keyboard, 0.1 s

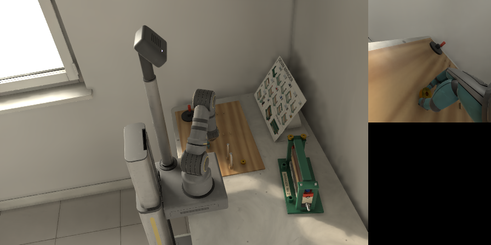R -47 1519 1464, 0 100 0, -14 0 99, 13, tips 13 21 104, 13 55 105, 6 36 59. Base. Camera 2283, -8 67 73, 99 12 0

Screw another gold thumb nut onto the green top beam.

> a1 r5 x13
